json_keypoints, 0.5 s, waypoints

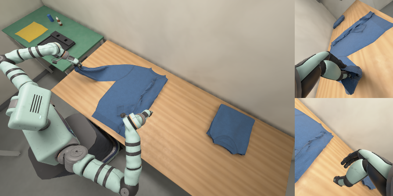R 501 -303 282, 0 -1 -100, 100 8 0, 36, tips 12 15 104, 17 64 105, 3 63 105. L 396 382 195, 0 1 -100, -66 75 0, 0, tips 14 -32 105, 18 -43 106, 3 -40 105. Base. Camera 349 -480 1048, 29 31 -90, 74 -67 1
{"right": {"points": [500.4, -302.7, 402.0, 472.7, -305.5, 282.0, 528.4, -301.1, 282.1], "thumb": [12.5, 15.1, 104.1], "index": [17.3, 63.9, 105.3], "middle": [3.1, 63.3, 104.9]}, "left": {"points": [395.7, 381.1, 315.0, 389.2, 389.3, 195.1, 402.4, 374.2, 195.0], "thumb": [13.6, -32.1, 105.4], "index": [18.2, -43.4, 105.9], "middle": [3.1, -40.1, 105.0]}, "base": [0.0, 0.0, 0.000]}

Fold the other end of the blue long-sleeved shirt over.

{"right": {"points": [500.4, -302.9, 402.0, 472.6, -305.7, 282.0, 528.6, -301.3, 282.0], "index": [17.5, 63.8, 104.7]}, "left": {"points": [402.9, 313.3, 361.2, 397.5, 321.7, 241.2, 408.3, 304.8, 241.2], "thumb": [18.6, -72.2, 80.7], "index": [14.2, -14.8, 88.8], "middle": [4.4, -28.2, 96.7]}, "base": [0.0, 0.1, 0.000]}
